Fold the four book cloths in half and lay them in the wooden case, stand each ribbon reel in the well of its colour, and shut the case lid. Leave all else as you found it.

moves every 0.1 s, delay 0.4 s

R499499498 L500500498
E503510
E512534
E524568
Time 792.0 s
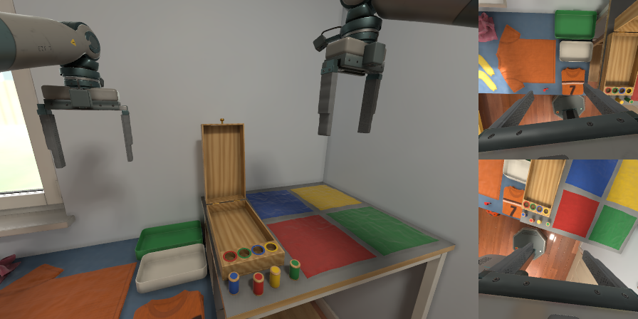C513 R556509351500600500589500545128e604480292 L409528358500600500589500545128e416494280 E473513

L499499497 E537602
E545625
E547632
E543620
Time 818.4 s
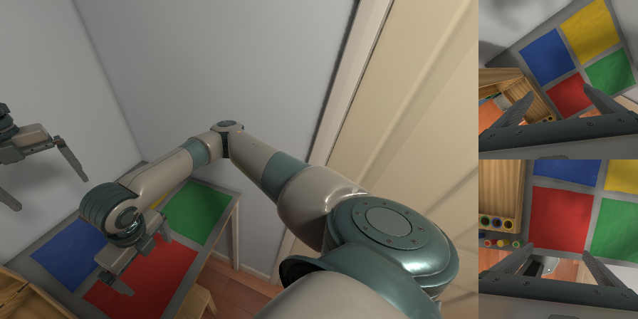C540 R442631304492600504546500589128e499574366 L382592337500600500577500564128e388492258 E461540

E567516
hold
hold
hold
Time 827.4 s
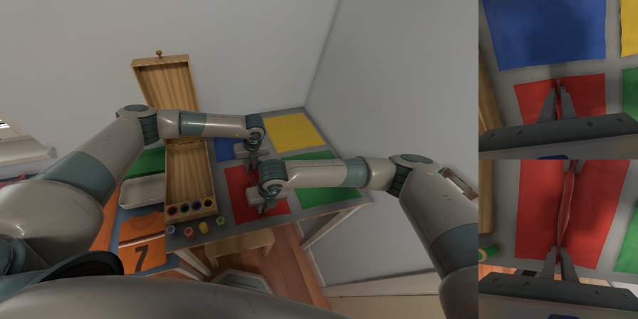C552 R518667319499600505597500523012e603594311 L507667366499600505597500523013e426584346 E510552

hold
hold
hold
hold
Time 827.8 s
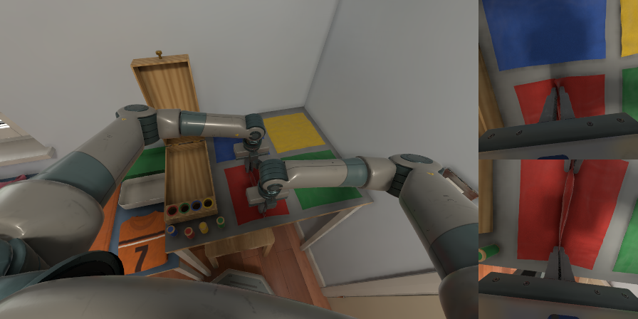C552 R518667319499600505597500523002e603594311 L507667366499600505597500523008e426584346 E510552

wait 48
R499497499 L499496499
R499491499 L499491500
R498485499501500500500 L499484500
R498479500 L499479500
R498476499 L499475500501500500500
R499473499 L498473500
R499471500 L498471500
R499469501 L498469500501500500500
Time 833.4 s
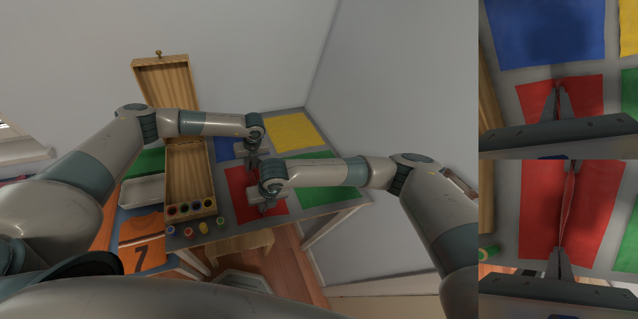C552 R518665319499600505597500523002e603593311 L507665366499600505597500523008e426583346 E510552

R499468501501500500500e501480508 L498468501
R499467501e501477509 L499467500
R499466500 L499466501
R498466500 L499465500501500501500
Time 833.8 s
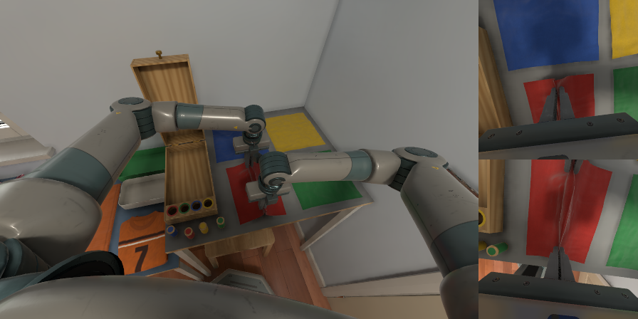C552 R518657319499600506597500523002e603590313 L507657366499600506597500523008e424578347 E510552

R498466500 L498466500
R498467501501500500500 L498467500
R499469500 L498469500
R499470500 L499470501501500500500
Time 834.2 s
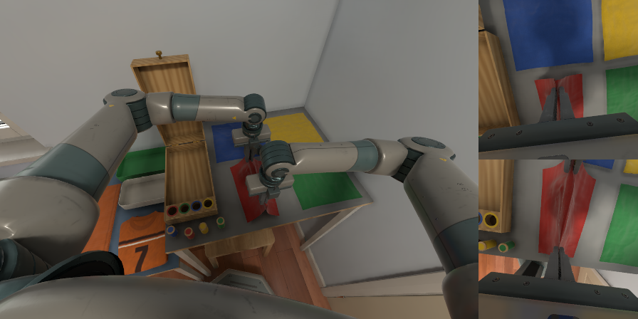C552 R517648320499600507597500523002e603583315 L506648366499600507597499523008e423573349 E510552

R499473500 L499472500
R499474500 L499474500
R499478499501500500500 L499477500
R499481499 L498481500
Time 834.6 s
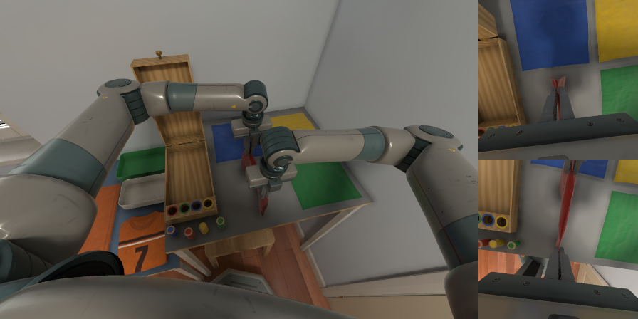C552 R517637320499600507597500523002e602577318 L506637367498600508597500523008e423567350 E510552

R499487499 L499487500
hold
L500497499
hold
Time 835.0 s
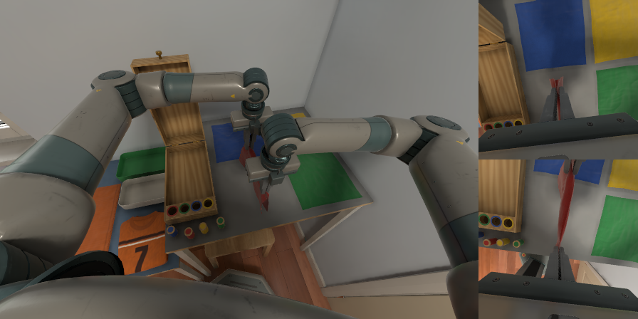C552 R517629321499600508597500523002e601572320 L506629367499600508597500523008e422562350 E510552

hold
hold
hold
hold
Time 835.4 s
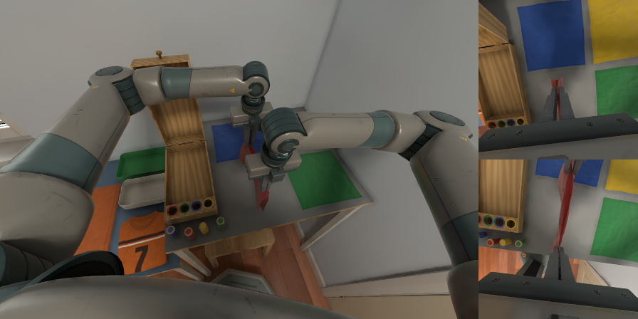C552 R516626321498600509597499523002e601570320 L505626367499600508597500523008e422561351 E510552

hold
hold
hold
R495498501500500501500 L494498501501500501500
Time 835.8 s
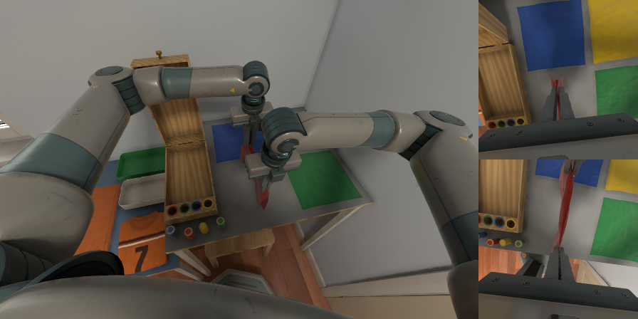C552 R516626321498600509597499523002e601570320 L505626367498600508597500523008e422561351 E510552

R489496504500500502500 L489497504
R482495506500500503500 L482495506500500502500
R478495508500500503500 L478495508500500503500
R475495509500500503500 L476494509500500503500
R474495509500500503500 L474495510500500504500
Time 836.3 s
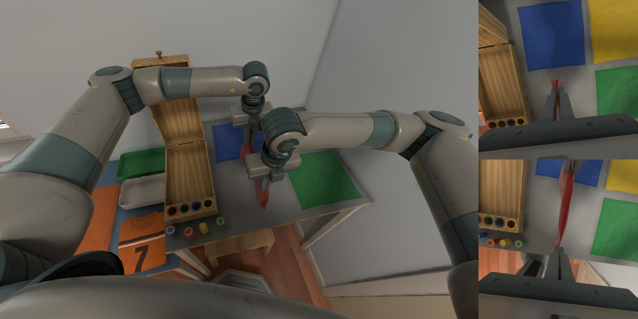C552 R516626321498600509597500523002e601570320 L505626368498600508597500523008e422561351 E510552

R472494510500500504500 L472494510500500504500
R470494510500500504500 L470494510500500504500
R468494510500500505500 L467494510500500504500
R466495510500500505500 L465495510500500504500
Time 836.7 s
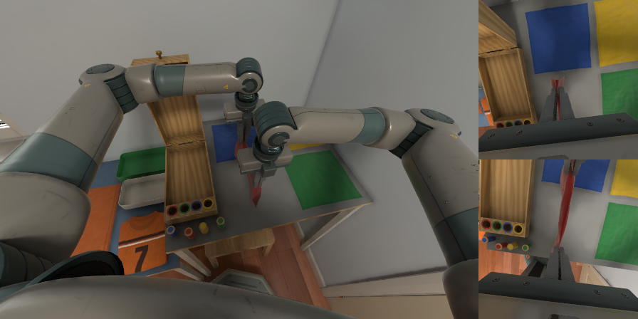C552 R509625324495600508597503523002e597570322 L498625370495600508597503523008e419559350 E510552

R464495510501500505500 L464495510500500505500
R462495510501500505500 L463495510500500505500
R461496509501500505500 L462496510500500505500
R460496509500500505500 L460496509500500506500
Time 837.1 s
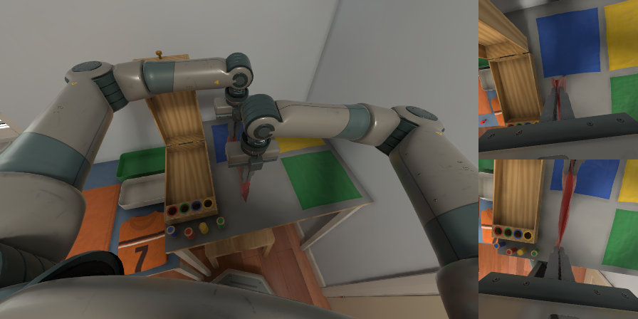C552 R499623328490599508597508523002e588570325 L488623374491599508597507523008e411557348 E510552

R459497508500500505500 L459497508500500506500
R459498507500500506500 L459497507500500506500
R458499506500500507500 L458498506500500506500
R458499505500500507500e475504503 L458499506500500507500
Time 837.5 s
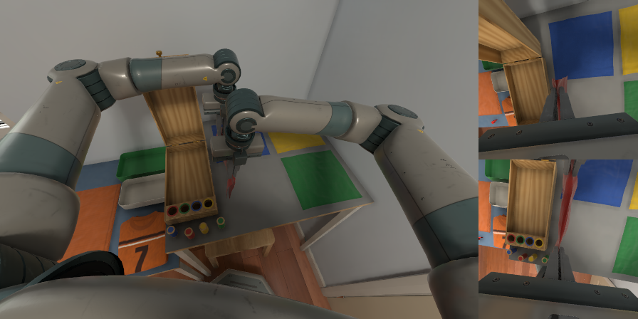C552 R488622331486599508597512523002e582570327 L478622377487599508597511522008e406555347 E510552

R457499505500500508500e474506502 L457500505500500508500
R457499505500500508500e474507501 L457500505499500508500
R457500504499500508500e474509500 L457501504499500508500
R458501503499500508500 L458501503499500508500
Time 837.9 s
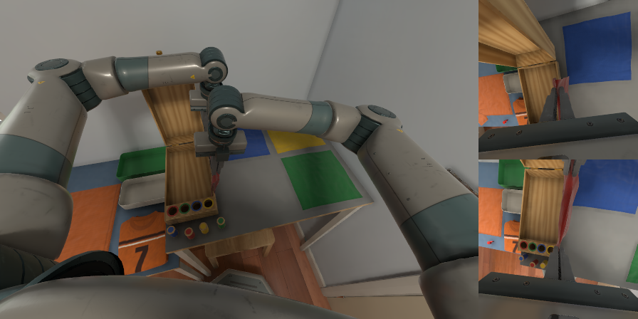C552 R475622333481598507596517523002e573572328 L464622380481598508596517522008e399554345 E510552

R460502501499501508500 L459501502499500507500
R461502499499501508500 L461502500499500507500
R464502497500501507500 L464502498499500507500
R467503496500500507500 L467503496499500507500e487495493
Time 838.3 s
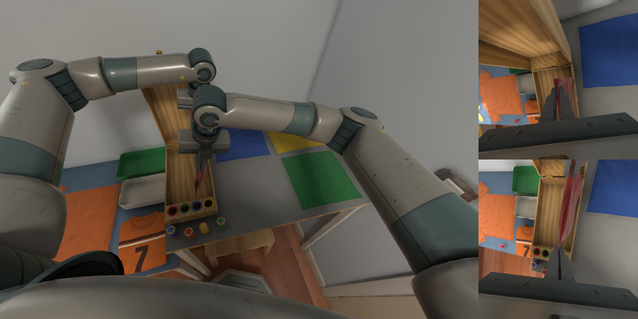C552 R462622335473596506594525523002e564574329 L451622382473596507594525522008e393553342 E510552

R470504494500500506500 L470504495500500507500e490488495
R473506494499500506500 L473506494500500506500
R476509493499500506500 L476508493499500505500
R478511493499500506500 L478510493499500505500
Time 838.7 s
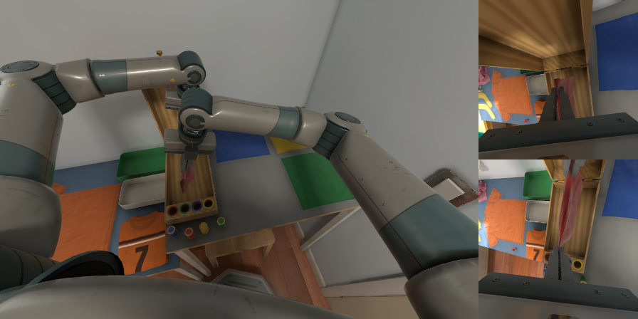C552 R450623335466594506592532522002e557577328 L439623382466594505592532522008e388553339 E510552

R481512494499500505500 L481512494499500504500
R484511494499500504500 L484512494499500504500
R489508496 L489508496
hold
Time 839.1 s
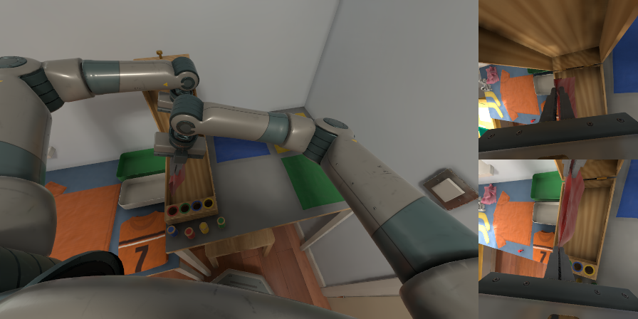C552 R441625334460592505590538521002e551580327 L430625381460592505590538521008e384550337 E510552

hold
R501499498
hold
hold
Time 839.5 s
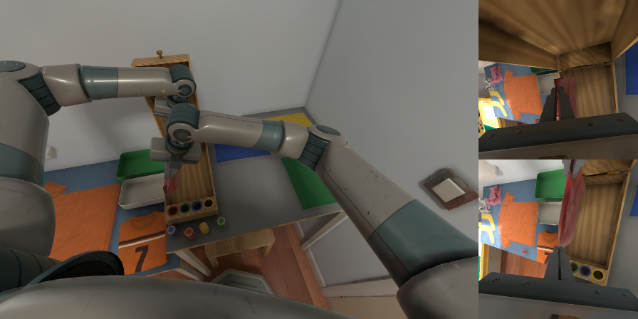C552 R436629333457590504588542521002e548585326 L425629379457590504589542521008e382551336 E510552

hold
hold
R502499498 L502498499
hold
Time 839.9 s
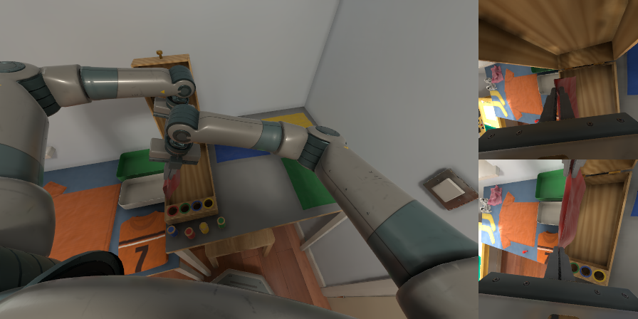C552 R436629333456590504588542521002e548585325 L424629379457590504588542521008e382551336 E510552

hold
hold
hold
hold
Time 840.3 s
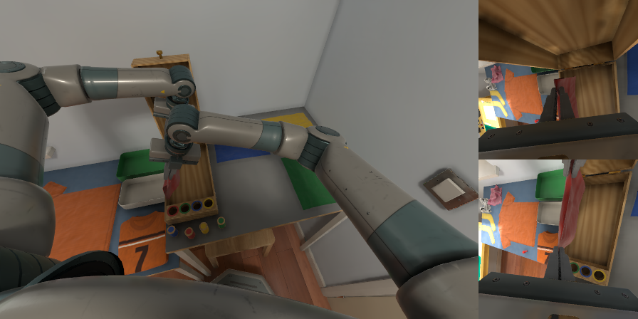C552 R436629333456590504588542521002e548585325 L425629379457590504588542521008e382551336 E510552

hold
hold
hold
R501504497 L501505497
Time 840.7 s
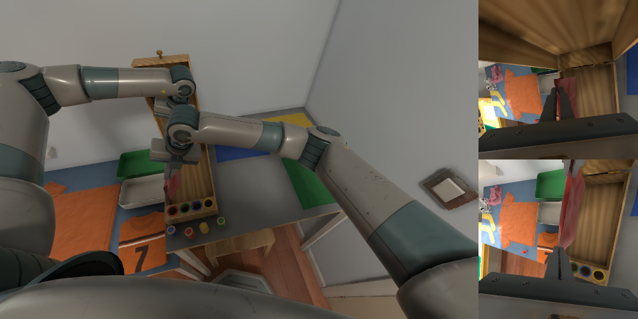C552 R436629333456590504588542521002e548585325 L425629380457590504588542521008e382551336 E510552

R501510496 L501510496
R501514495 L500514495
R500514495 L500514495
R498512496 L498513496
R495510496 L495510496
R492508496 L491508497
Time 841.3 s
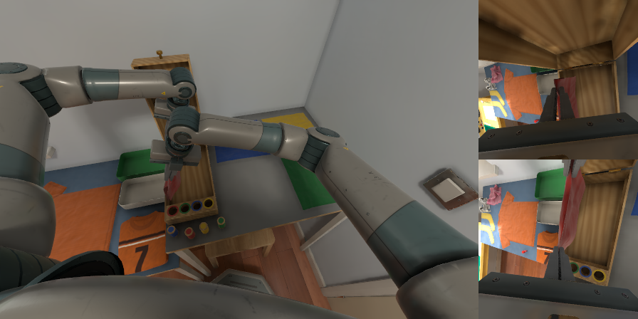C552 R436631332457590504588542521002e548586325 L425631379457590504588542521008e382552336 E510552

R489507496 L489506496
R490506496 L490506496
R493506496 L493506497
R499506498 L499506498
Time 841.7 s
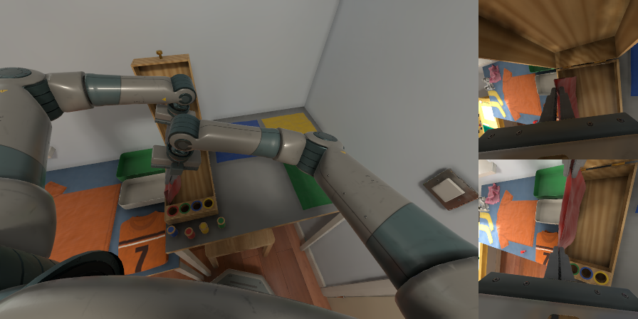C552 R435635331456590504588542521002e548589324 L424635378456590504588542521008e381554335 E510552

R506507500 L506507500
R512507501 L512507501
R516508502 L516508502
R517509502 L517509503
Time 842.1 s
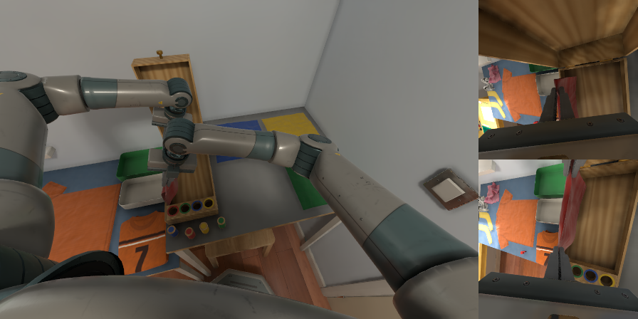C552 R432637331457590504588542521002e545590323 L421638377457590504588542521008e379555334 E510552

R518510502e516504499 L518510503
R518511502e516503499 L517511503
R518512502 L518512503501501499500
R519513503500500499500 L519513503
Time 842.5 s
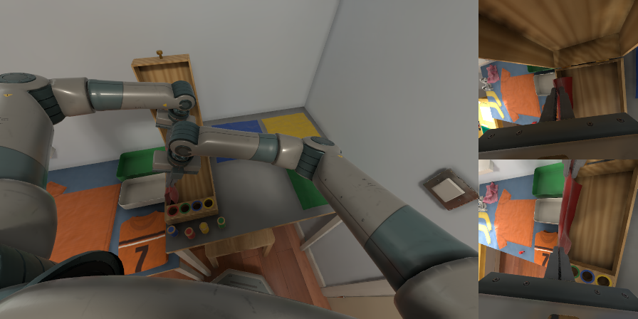C552 R435640331456590504588542521002e547592323 L424640378456590504588542521008e381557335 E510552

R519514503 L520513503
R520514503 L520513503501500499500
R519514503500500499500 L519513503500500498500
R519513503501500498500 L519513503
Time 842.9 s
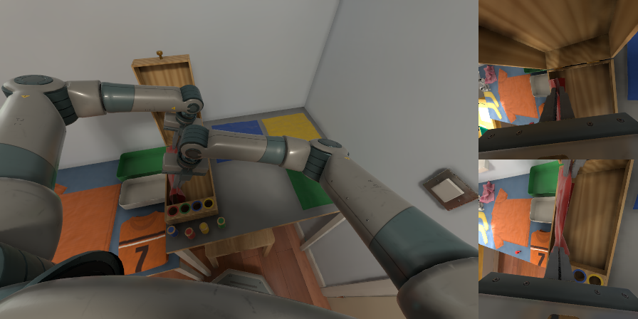C552 R440644332457590504588542521002e553593322 L429645379457590504589542521008e386559338 E510552

R519513503 L519513503501500498500
R518514502501500498500 L519513503501500498500
R519514502501500498500 L518514503501500498500
R518514502 L517513503501500498500
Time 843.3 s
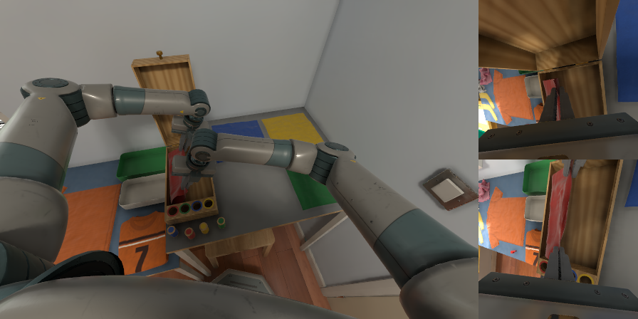C552 R446649334457590504589541521002e558595321 L435649381458591504589540521008e391562340 E510552

R517513502500500498500 L517513502501500498500
R516512502500500498500 L517512502501500498500
R515512502500500498500 L515512502501500498500
R515511502501500498500 L515511502501500498500
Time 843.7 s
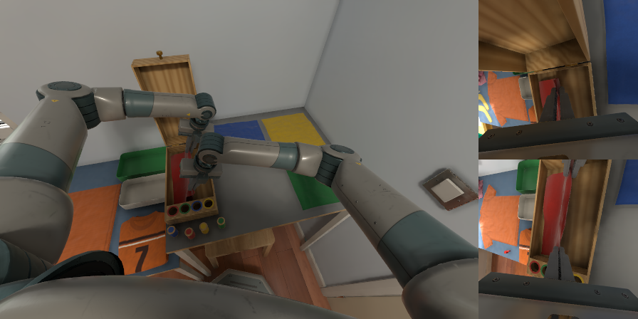C552 R451654335460591505590539521002e562597321 L440654382460591505590538521008e395565342 E510552

R514511502501500498500 L514511502501500498500
R513511502501500498500 L513510502501500498500
R512510501 L512510501501500498500
R509507500
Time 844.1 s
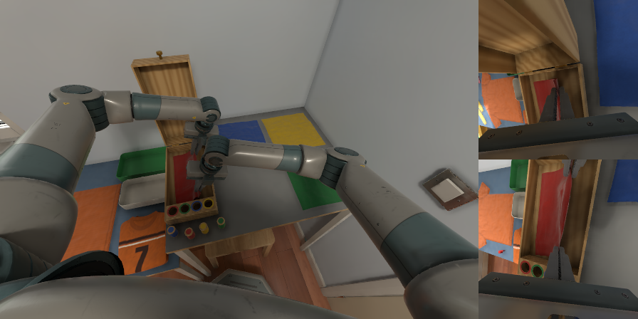C552 R456658336461592505591537521002e565598320 L445658383462592505591536521008e399568343 E510552

R506503499500500499500
L503500499
hold
R500499499 L501499499
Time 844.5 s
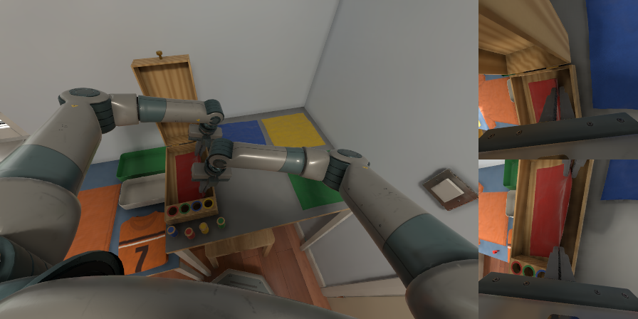C552 R460661337463593506591535522002e568600319 L449662384464593506591534522008e401570343 E510552

hold
R501499499500500500519 L501499499500500500513
hold
hold
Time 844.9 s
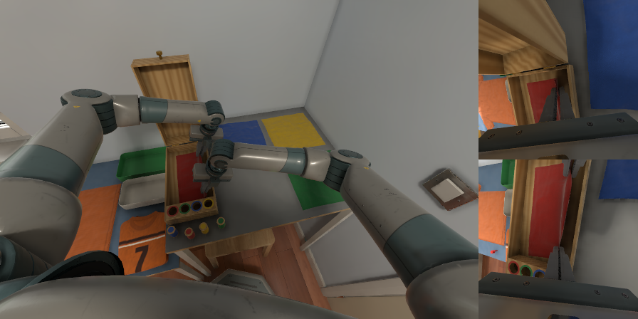C552 R460662337464593505592534522002e568600319 L449662384464593506592534522008e402571343 E510552

hold
hold
L501498499
R501498499 L501497499
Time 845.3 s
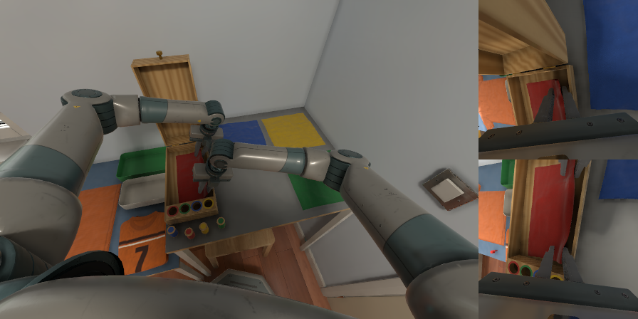C552 R460662337464593505592534522021e568600319 L450662384464593506592534522021e402571343 E510552

R502495499 L502495499
R504492500 L504492500
R505488500 L505488500
R506486500e506490505 L506485500
R507483500 L506483500
R507482500 L507482500
R509480500501500500500 L508479501
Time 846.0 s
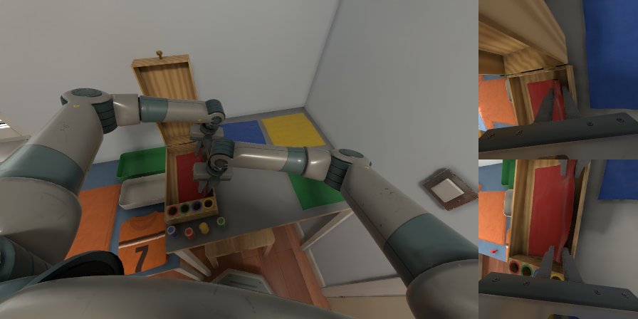C552 R461661337464593505592534522021e569599319 L450661384464593506592534522021e402571344 E510552

R511478502501500499500 L510477501501500499500
R514474503502500498500 L514474502501500498500
R517471504502500497500 L517471504502501496503
R520470506502500495500 L521470506502501495500
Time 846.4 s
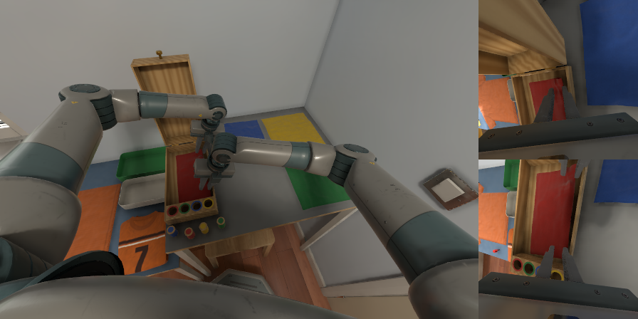C552 R463656338464593505592534522021e570596320 L452656385464593506592534522021e403568344 E510552

R523471508503501494505 L523471508503501494500
R527473511503501493500 L527473511503500493500
R530475514503501492504 L530474514503500493506
R534476518503500492500 L534476517503500492500
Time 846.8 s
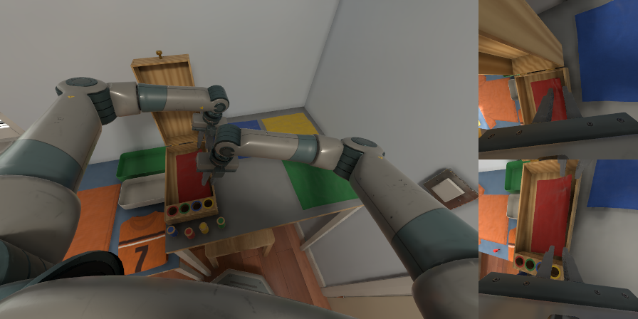C552 R467648339466594507592532522021e573591322 L456648386467594507593531522024e404565345 E510552

R535478518503500492500 L535478518503500492500
R527484514502500494500 L527483514
hold
R507496502
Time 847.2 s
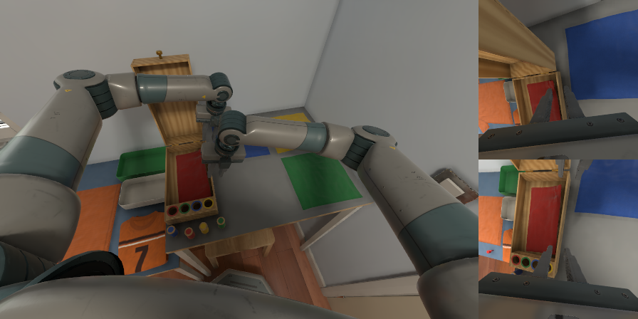C552 R475640343473596511595524522030e576584324 L464640390474596510595524522030e406561346 E510552

L501498500
hold
hold
R512500504502500499504e509495499 L513500504502500499504
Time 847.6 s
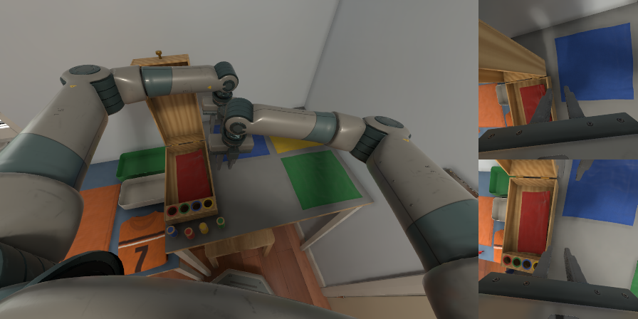C552 R482635347479597513596518523030e579578325 L471635394479597512596518523030e410559348 E510552

R524502510503500498507 L525502510503501498508
R533503516504500497500 L535503515504501497500
R537505519504500496504 L538505518504501496503
R534506520504501496500 L535506520505500496500
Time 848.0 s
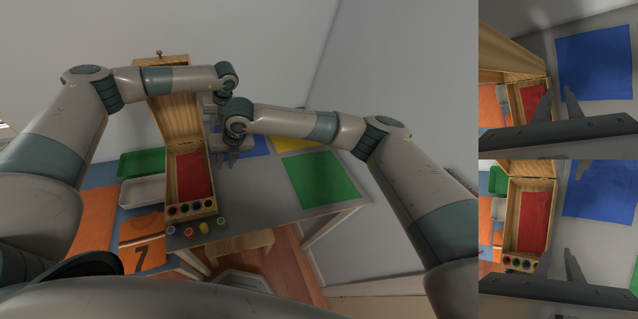C552 R483635348479597513596517523030e580577326 L472635395480597512596517523031e410559348 E510552

R530508521504501496504 L530507521505500496504
R524509521505501496500 L526508521505500496500
R520510522505500496500 L521509521505501496500
R515512523504500496500 L517511523504501496500
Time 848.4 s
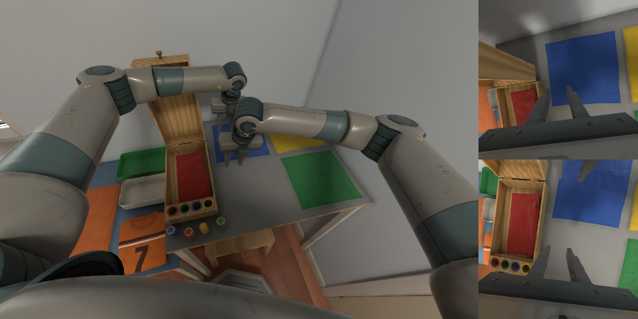C552 R492637353482597516596513523041e586576324 L481637400483597516596513523041e417560349 E510552

R511514526504501497504 L513514525504501497504
R507517529 L509517529504501497500
R505520533503502498500 L507519533504502498500
R503522536503502498500e486506503 L505522536504502498500
